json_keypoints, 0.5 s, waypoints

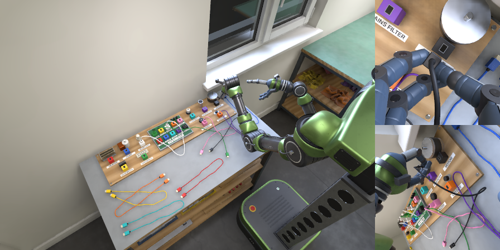R 562 -71 1024, 69 37 -62, -44 -46 -77, 126, tips 0 -75 145, 12 74 146, -12 74 146. L 719 57 908, 29 16 -94, 50 -87 1, 0, tips 0 3 141, 12 -17 148, -12 7 142. Base. Camera -48 812 1995, 51 -33 -79, -56 -83 -2
{"right": {"points": [479.6, -115.4, 1098.7, 594.5, -36.6, 1080.5, 530.3, -104.4, 968.1], "thumb": [0.0, -75.3, 145.3], "index": [11.5, 73.8, 146.4], "middle": [-11.5, 74.1, 146.4]}, "left": {"points": [684.1, 38.4, 1021.6, 723.6, 48.7, 908.4, 713.6, 66.1, 908.2], "thumb": [0.0, 3.0, 141.2], "index": [11.5, -16.8, 148.0], "middle": [-11.5, 6.6, 141.7]}, "base": [0.0, 0.0, 0.000]}

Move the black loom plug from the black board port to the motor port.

{"right": {"points": [479.6, -114.5, 1100.1, 594.6, -36.0, 1081.2, 529.2, -103.2, 969.1], "thumb": [0.0, -75.1, 145.1], "index": [11.5, 73.8, 146.5], "middle": [-11.5, 73.6, 146.6]}, "left": {"points": [684.6, 18.7, 993.4, 726.0, 37.8, 881.9, 715.4, 54.8, 882.7], "thumb": [0.0, -14.6, 130.8], "index": [11.5, 8.1, 136.9], "middle": [-11.5, 15.5, 135.9]}}
